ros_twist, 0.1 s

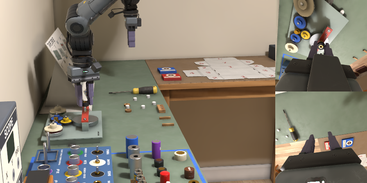R 143 -230 182, 0 0 -100, 1 -100 0, 46. L 337 360 93, 0 0 -100, -94 -35 0, 26. Base. Camera 267 1793 526, -7 -96 -27, -100 8 -2

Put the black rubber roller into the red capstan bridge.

right_twist: {linear: {x: 0.000, y: 0.000, z: 0.000}, angular: {x: 0.00, y: 0.00, z: 0.00}}
right_gripper: {position: 0.046}
left_twist: {linear: {x: -0.007, y: 0.003, z: -0.006}, angular: {x: 0.00, y: 0.00, z: 0.00}}
left_gripper: {position: 0.000}
cmd_vel: {linear: {x: 0.000, y: 0.000}, angular: {z: 0.00}}
